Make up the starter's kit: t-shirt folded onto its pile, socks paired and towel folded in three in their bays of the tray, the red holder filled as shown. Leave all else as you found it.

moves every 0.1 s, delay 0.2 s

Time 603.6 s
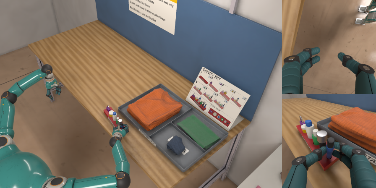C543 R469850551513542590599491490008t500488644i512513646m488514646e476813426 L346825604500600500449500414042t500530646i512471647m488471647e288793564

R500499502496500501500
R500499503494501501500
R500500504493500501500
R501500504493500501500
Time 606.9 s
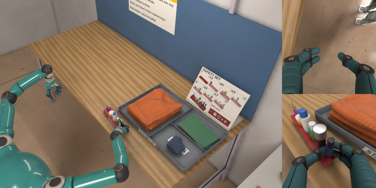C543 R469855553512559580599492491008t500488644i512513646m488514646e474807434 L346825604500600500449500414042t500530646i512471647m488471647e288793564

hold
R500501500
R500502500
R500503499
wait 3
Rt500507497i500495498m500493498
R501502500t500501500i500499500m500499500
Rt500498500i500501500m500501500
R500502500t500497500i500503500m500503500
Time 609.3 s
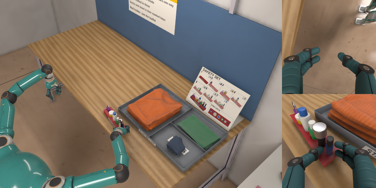C543 R469856552512559580599492491026t500478645i512521647m488522647e474807433 L346825604500600500449500414042t500530646i512471647m488471647e288793564

R497492480
R497490477500500501500t500496500i500504500m500505500
R498488477500501502500
R499486478499501502500t500495500i500505500m500505500
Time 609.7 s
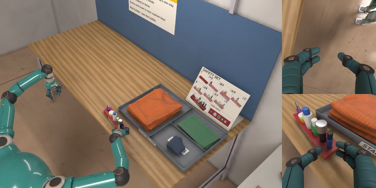C543 R468853546512559580599492491032t500475645i512525647m488524647e475805427 L346825604500600500449500414042t500530646i512471647m488471647e288793564

R499486479499501502500
R499486479499501502500t500495500i500505500m500505500
R499486479499501502500
R500485481499501502500t500495500i500505500m500505500
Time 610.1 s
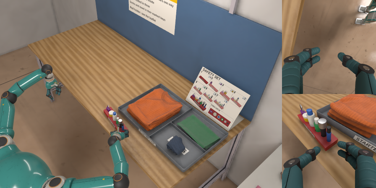C543 R467848536512560579599495490042t500470646i512529647m488529647e475802417 L346825604500600500449500414042t500530646i512471647m488471647e288793564

R500484482499502502500
R501484484500502502500t500495500i500505500m500505500
R501485487500501502500
R502488489t500497500i500503500m500503500
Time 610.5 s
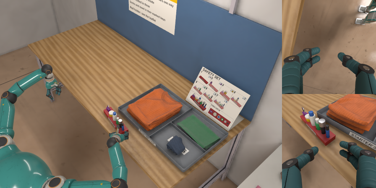C543 R467841527512561578599497487051t500465646i512534647m488534647e473799408 L346825604500600500449500414042t500530646i512471647m488471647e288793564

R502491493499501501500t500498500
R501494496
hold
hold
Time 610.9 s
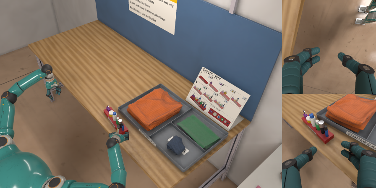C543 R468836522512562578599500486058t500462645i512537647m488537647e472797402 L346825604500600500449500414042t500530646i512471647m488471647e288793564

hold
hold
hold
hold
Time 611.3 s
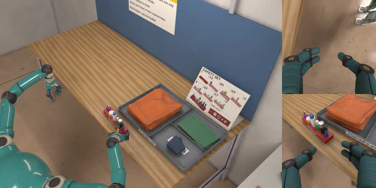C543 R468835522512562578599500485059t500461645i512537647m488537647e472797402 L346825604500600500449500414042t500530646i512471647m488471647e288793564

hold
hold
hold
hold
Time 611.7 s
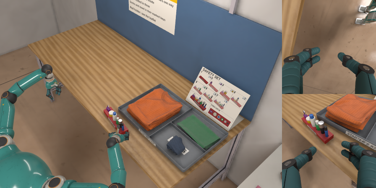C543 R468835522512562578599500485059t500461645i512537647m488537647e472797402 L346825604500600500449500414042t500530646i512471647m488471647e288793564

done
